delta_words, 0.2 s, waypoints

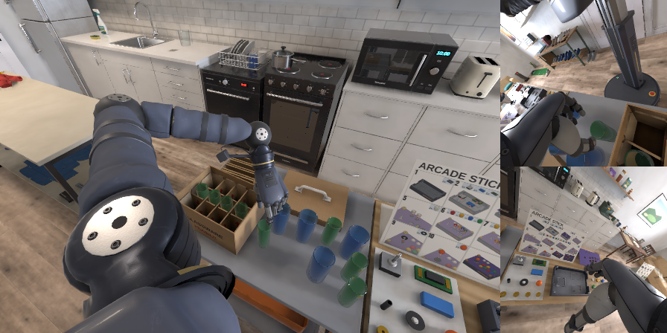R 452 206 -26, 0 100 0, 81 0 58, 96, tips 15 -12 123, 21 106 124, 4 106 125, -13 107 122, -28 104 102. L 42 503 362, -1 100 0, -36 0 93, 28, tips 15 -17 124, 15 -76 125, 6 -43 74, -10 -41 66, -22 -39 60. Base. Head 54 42. Camera 1476, 0 67 74, 100 0 0

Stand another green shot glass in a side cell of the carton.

R right 0 L right 2 down 15 near 1 ccw 1 open 1t500500500i500500500m500500500r500500500l500500500 B500500500 E499500
